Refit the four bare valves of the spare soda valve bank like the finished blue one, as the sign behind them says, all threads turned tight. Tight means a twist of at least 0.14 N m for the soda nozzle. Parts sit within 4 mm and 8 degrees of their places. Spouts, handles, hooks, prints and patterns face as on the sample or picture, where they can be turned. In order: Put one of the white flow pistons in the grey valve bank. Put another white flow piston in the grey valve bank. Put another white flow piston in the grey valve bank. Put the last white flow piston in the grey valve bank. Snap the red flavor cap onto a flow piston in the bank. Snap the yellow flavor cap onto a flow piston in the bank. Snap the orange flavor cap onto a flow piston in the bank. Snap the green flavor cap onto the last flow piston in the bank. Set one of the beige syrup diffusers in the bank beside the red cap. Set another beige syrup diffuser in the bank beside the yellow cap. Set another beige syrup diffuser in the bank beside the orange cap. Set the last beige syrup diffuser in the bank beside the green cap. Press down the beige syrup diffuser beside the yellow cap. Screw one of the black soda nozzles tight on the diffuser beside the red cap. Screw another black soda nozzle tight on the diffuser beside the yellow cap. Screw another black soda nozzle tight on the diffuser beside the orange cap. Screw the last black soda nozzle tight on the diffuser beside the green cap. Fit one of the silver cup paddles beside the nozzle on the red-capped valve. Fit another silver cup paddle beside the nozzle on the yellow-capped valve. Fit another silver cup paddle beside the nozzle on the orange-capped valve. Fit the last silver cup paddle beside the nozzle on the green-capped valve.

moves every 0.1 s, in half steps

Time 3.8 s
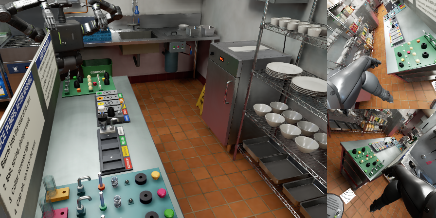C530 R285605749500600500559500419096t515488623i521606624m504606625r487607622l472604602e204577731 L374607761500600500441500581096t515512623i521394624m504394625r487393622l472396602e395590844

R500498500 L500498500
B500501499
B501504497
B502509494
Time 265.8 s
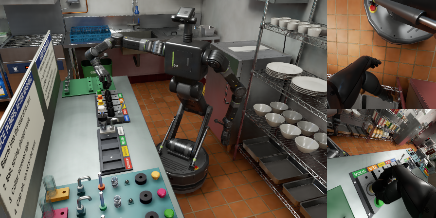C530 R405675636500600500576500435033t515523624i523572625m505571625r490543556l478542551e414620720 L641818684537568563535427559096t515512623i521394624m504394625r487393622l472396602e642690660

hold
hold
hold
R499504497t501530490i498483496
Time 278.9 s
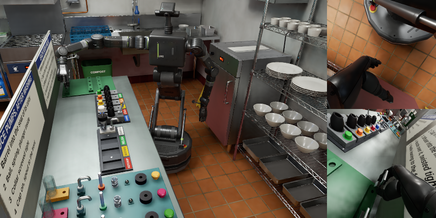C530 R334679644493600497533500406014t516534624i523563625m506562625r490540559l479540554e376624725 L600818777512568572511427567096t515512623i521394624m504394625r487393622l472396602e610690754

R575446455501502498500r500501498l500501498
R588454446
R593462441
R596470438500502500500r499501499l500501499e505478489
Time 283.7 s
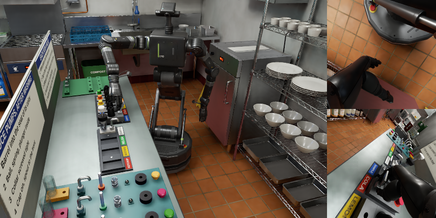C530 R434685584495600497531498405014t515533624i523562624m506562624r490543556l478542551e403616678 L601818777512568572511427567096t515512623i521394624m504394625r487393622l472396602e610690754

R492540503t504531486i499486495
R492542503
R492542503e502506496
R492542503
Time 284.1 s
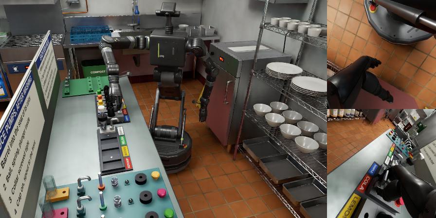C530 R434686584495600496531497405014t515534624i524562624m507562624r490543556l478542551e403616678 L601819777512568572511427567096t515512623i521394624m504394625r487393622l472396602e610691754

hold
hold
R495522502t503530487i498487496m498486494
R498504499
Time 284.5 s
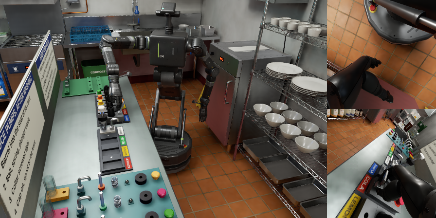C530 R434685584495600497531499405014t515533624i524562624m506562624r490543556l478542551e403616678 L601819777512568572511427567096t515512623i521394624m504394625r487393622l472396602e610691754

R498496499t503529488
R498492499
R497492501t503529488m500487495
R498492499
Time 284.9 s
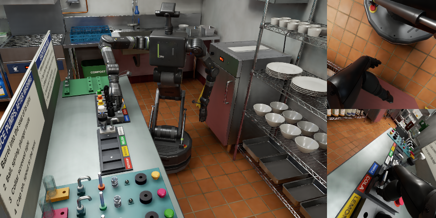C530 R434685584495600498531500405014t515533624i524563625m506562625r490543556l478542551e403615678 L601818776512568572511427567096t515512623i521394624m504394625r487393622l472396602e610690754

R498492499
hold
Rt502521492i498490497m499489496
Rt500507498i499496499m500496499
Rt500499500i500501500m500501500
Rt500499500
Rt500499500i500502500m500502500
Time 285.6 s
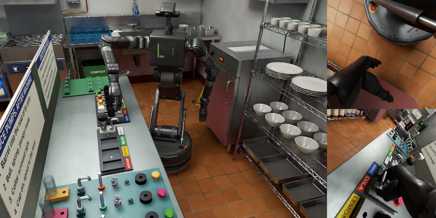C530 R434684584495600498531500405018t516531625i523565625m507564626r490543556l478542551e403615679 L601818776512568572511427567096t515512623i521394624m504394625r487393622l472396602e610690754

Rt500499500i500502500m500502500
Rt500498500i500502500m500502500
Rt500497500r500500501l500500501
R501500498t500497500r500498503l501498503
R498484499i500499500r500497504l500499503
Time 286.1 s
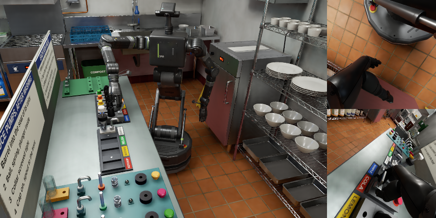C530 R434684584495600498531500405024t515528624i524567625m507567626r490542558l478541553e403615679 L601818776512568572511427567096t515512623i521394624m504394625r487393622l472396602e610690754

R495464498m499499500r500497504l500498505
R493440497r500499506l500500503
R487428500t500497500i500502500m500502499l500500503e497468512
R460436521e476468533
